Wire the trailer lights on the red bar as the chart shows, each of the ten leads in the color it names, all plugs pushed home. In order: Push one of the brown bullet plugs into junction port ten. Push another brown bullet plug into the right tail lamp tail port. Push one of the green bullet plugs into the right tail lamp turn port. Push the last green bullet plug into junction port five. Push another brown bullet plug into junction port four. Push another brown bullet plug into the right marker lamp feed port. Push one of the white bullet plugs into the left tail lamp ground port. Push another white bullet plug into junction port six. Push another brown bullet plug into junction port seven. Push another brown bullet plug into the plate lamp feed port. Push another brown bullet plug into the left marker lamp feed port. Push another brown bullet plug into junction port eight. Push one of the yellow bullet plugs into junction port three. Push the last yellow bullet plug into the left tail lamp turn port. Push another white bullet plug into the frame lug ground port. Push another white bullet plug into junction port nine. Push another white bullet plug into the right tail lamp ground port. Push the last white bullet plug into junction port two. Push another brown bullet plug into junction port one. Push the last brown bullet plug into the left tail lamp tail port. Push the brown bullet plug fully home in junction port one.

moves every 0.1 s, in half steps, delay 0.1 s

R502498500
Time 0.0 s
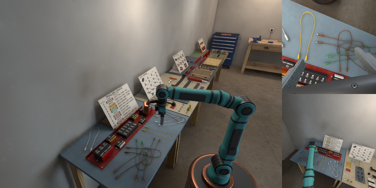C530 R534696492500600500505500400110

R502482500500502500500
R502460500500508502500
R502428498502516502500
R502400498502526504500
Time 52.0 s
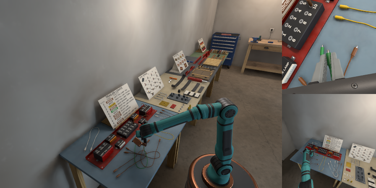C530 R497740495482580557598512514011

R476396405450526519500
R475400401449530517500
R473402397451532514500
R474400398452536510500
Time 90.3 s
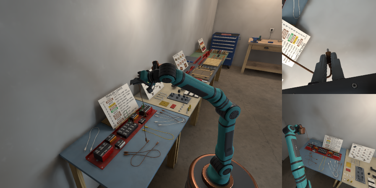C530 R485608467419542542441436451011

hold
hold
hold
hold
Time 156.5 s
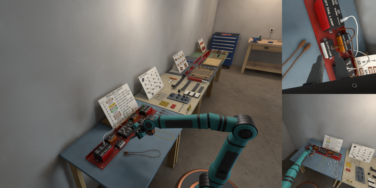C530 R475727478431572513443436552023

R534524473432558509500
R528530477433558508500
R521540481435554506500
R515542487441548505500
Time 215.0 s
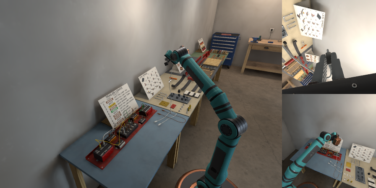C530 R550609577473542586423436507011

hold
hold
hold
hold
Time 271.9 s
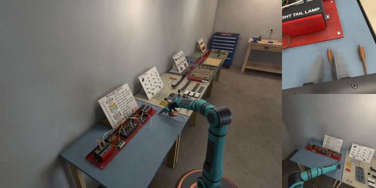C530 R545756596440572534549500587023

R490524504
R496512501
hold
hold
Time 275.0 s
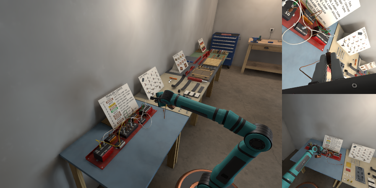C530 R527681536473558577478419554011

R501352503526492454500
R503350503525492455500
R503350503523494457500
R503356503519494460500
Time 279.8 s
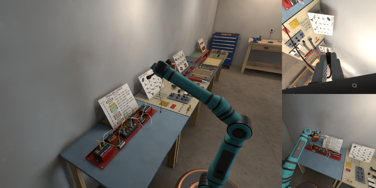C530 R527618535496543590428436527011

hold
hold
hold
hold
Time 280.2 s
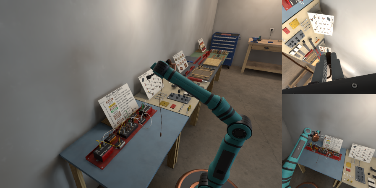C530 R527618535496543590428436527011

hold
hold
hold
hold
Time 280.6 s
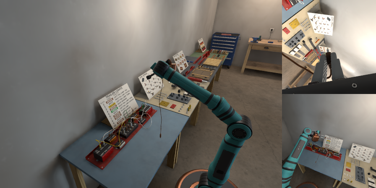C530 R527618535496543590428436527011

hold
hold
hold
hold
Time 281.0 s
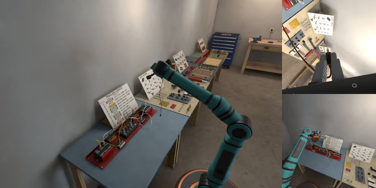C530 R527618535496543590428436527011

hold
hold
hold
hold
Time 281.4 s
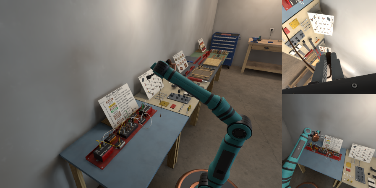C530 R527618535496543590428436527011

hold
hold
hold
hold
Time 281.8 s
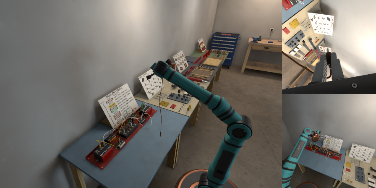C530 R527618535496543590428436527011

hold
hold
hold
hold
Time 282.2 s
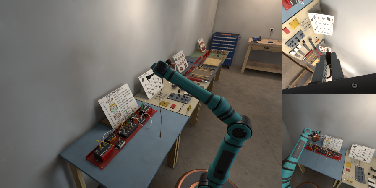C530 R527618535496543590428436527011

hold
hold
hold
hold
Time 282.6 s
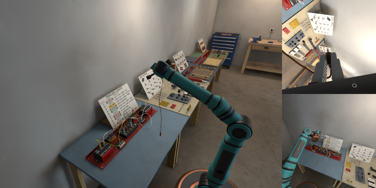C530 R527618535496543590428436527011

hold
hold
hold
hold
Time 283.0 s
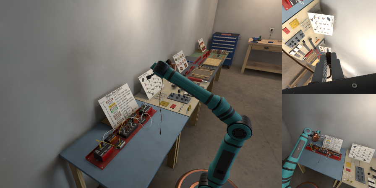C530 R527618535496543590428436527011

hold
hold
hold
hold
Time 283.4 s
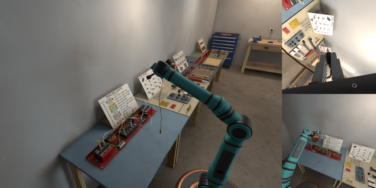C530 R527618535496543590428436527011

hold
hold
hold
hold
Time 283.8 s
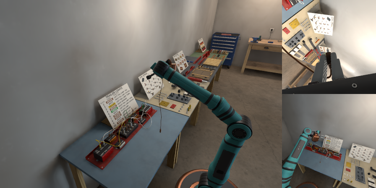C530 R527618535496543590428436527011

hold
hold
hold
hold
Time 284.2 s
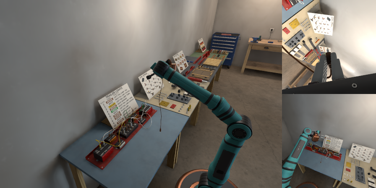C530 R527618535496543590428436527011

hold
hold
hold
hold
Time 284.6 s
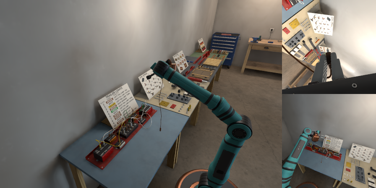C530 R527618535496543590428436527011

hold
hold
hold
hold
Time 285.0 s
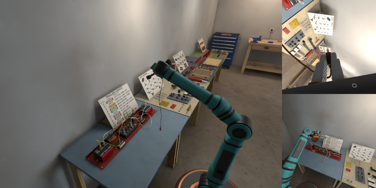C530 R527618535496543590428436527011

hold
hold
hold
hold
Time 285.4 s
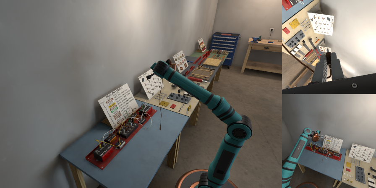C530 R527618535496543590428436527011

hold
hold
hold
hold
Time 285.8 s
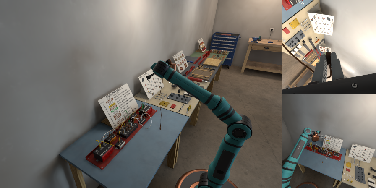C530 R527618535496543590428436527011

hold
hold
hold
hold
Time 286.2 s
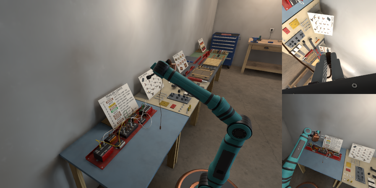C530 R527618535496543590428436527011

hold
hold
hold
hold
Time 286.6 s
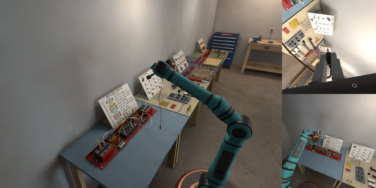C530 R527618535496543590428436527011

hold
hold
hold
hold
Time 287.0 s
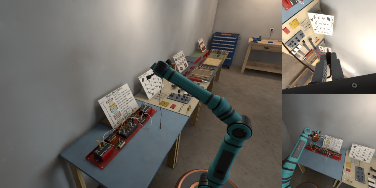C530 R527618535496543590428436527011

hold
hold
hold
hold
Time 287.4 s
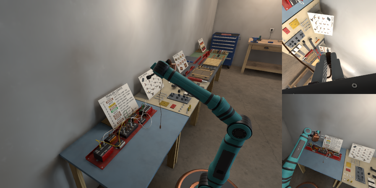C530 R527618535496543590428436527011

hold
hold
hold
hold
hold
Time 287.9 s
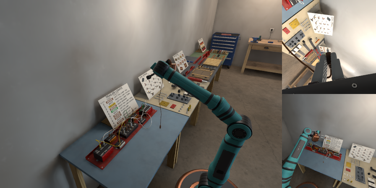C530 R527618535496543590428436527011

hold
hold
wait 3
R481498448502488500500
R460498397502476500500
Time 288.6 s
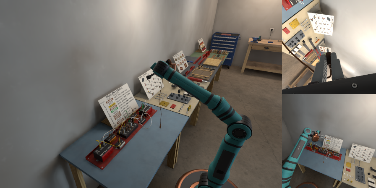C530 R527618535496543590428436527011

R442498348502466500500
R434500330500464500500
R428502325498462499500
R426504324498460499500
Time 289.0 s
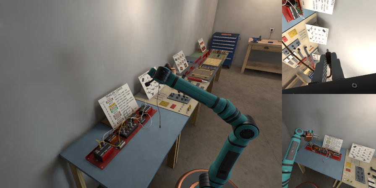C530 R516619509479541589424436512011

R429504321497458501500
R428506317497458501500
R426508314497456501500
R422510309498456499500
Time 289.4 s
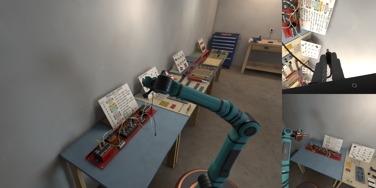C530 R503620478459542581423436494011

R423510306500456500500
R423510303500456500500
R428508312499456501500
R435504329499460501500
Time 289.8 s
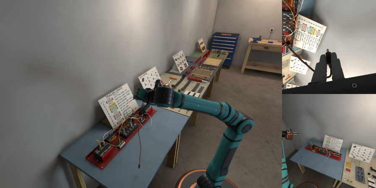C530 R489622444440542568427437475011

R445514387497470500500
R456536472499484498500
R464560552497498495500
R469578597496510490500
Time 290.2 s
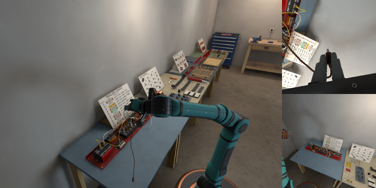C530 R479626427430543557431437464011

R468586612494516487500
R464592614494522483500
R462592615494524480500
R463592616493528478500
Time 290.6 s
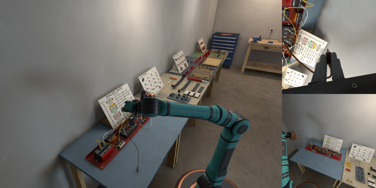C530 R473642446440550562424442473011

R464592616493528478500
R464592614493530477500
R466594614493532476500
R463596610493534475500
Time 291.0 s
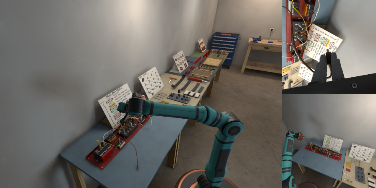C530 R466658466458560568413452489011

R462600609493534474500
R461600605494534474500
R462602603494534475500
R461604599495534475500
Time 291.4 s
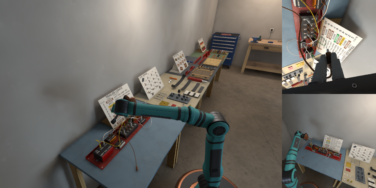C530 R459676485482568571406466509011

R462604599493532475500
R460604598494530475500
R460604597496530476500
R460606597498530477500
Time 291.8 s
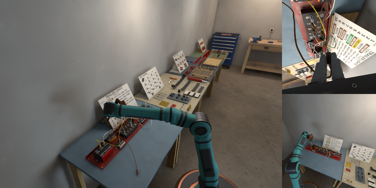C530 R452695503507572569406481529011

R461606595498528480500
R462608591496526480500
R472610576497522482500
R488612554498518486500
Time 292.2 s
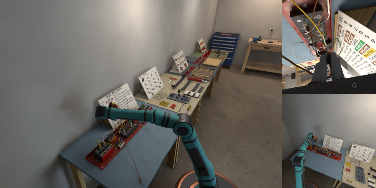C530 R444715520528571565411494545011

R502602530500512490500
R508588517501508494500
R509570510
R506554505
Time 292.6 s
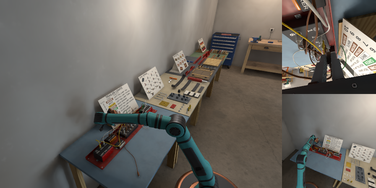C530 R444734526537569562414500552011

R504534501
hold
R501504498
hold
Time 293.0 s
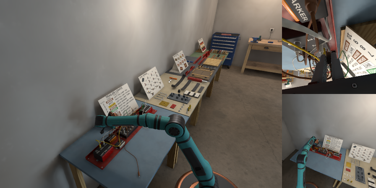C530 R444740527538569562415500552011

hold
hold
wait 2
R501494498
hold
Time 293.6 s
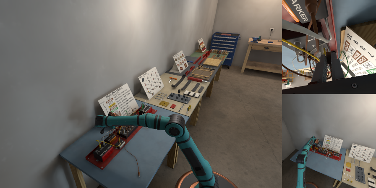C530 R444740527537569562414500552011

hold
hold
R501508498
R501520498
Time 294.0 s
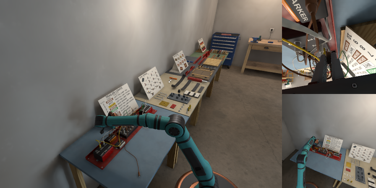C530 R444740527537569562414500552011

R503530497
R509532495
R516524491
R523516487
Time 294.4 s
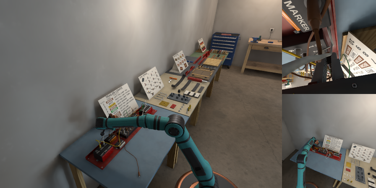C530 R445745526538569562415500552011

R524506484
R523502485
R514498490
hold
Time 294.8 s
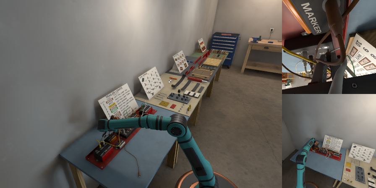C530 R448747524537569562414500552011

hold
hold
R504498499498500499500
R504500501
R504504501
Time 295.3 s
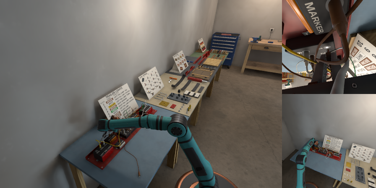C530 R449747524538569561414501552011

R504508499
R503510497
R501512497
R501516497
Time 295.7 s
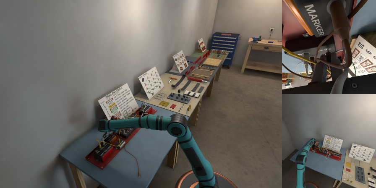C530 R449749524538569561414501552011

R501520497
R501520497
R501520497
R502514499498500501500
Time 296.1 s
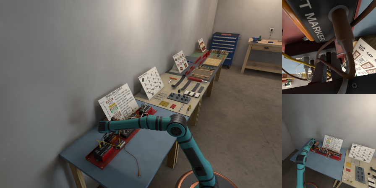C530 R449751524538569562414501552011

R502512499
R502504499
R502498499
R501496497
hold
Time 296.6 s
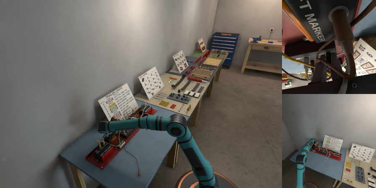C530 R449751524538569562414501552011

hold
R501496497500500500510
R501496497500500500509
hold
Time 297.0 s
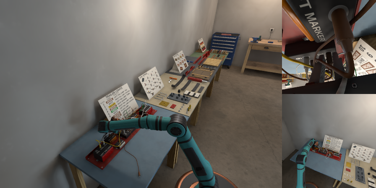C530 R449751524538569561414501552021

hold
R500486500
R495466504
R492438502498500501500
R493414498492498502500
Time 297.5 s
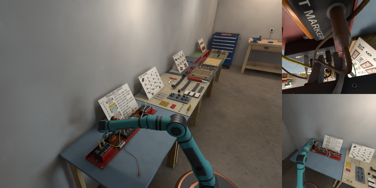C530 R448749524538569561414501552020

R510406480479496507500
R536410455460494513500
R564426430445490519500
R579456416436486523500
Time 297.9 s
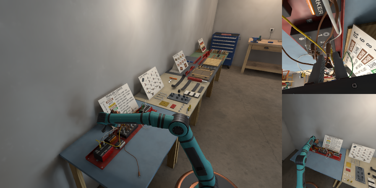C530 R449734522535577553413504550020

R589478407435482526505
R592488399438478526500
R588490389447474522507
R584490382458472517500
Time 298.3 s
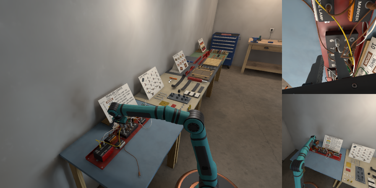C530 R464729506518596523408508538025

R576494373470468509507
R571496365477466503500
R563504362475466495506
R556514362470468490500
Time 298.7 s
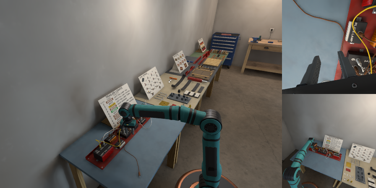C530 R478727485508600504402507518039

R547526366459470488507
R540536375443474491500
R533542387431480496504
R527544402426486502500
